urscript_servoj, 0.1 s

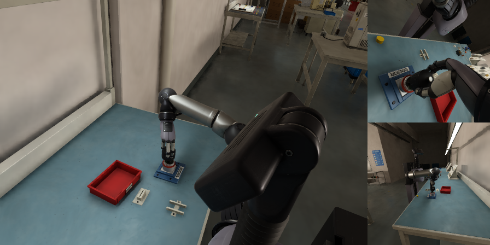R joints 119 71 66 72 -49 -115 -114, 404 -374 904, 1 0 -100, -54 84 0, 44, tips 13 10 105, 20 66 105, 5 67 105, -9 36 47. Torso joints 624. Base. Camera 78 288 1515, 33 -77 -54, -89 -45 10
servoj([2.0790, 1.2416, 1.1606, 1.2520, -0.8542, -2.0033, -1.9867])
rq_move(116)
set_thumb([0.013, 0.010, 0.105])
set_index([0.020, 0.066, 0.105])
set_middle([0.005, 0.067, 0.105])
set_ring([-0.009, 0.036, 0.047])
set_torso([0.624])
set_base([0.000, 0.000, 0.0000])

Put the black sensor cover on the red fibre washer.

servoj([2.1317, 1.2395, 1.0904, 1.2551, -0.8493, -2.0099, -2.0180])
rq_move(162)
set_thumb([0.014, 0.033, 0.101])
set_index([0.019, 0.055, 0.103])
set_middle([0.005, 0.054, 0.102])
set_base([0.000, 0.000, -0.0001])
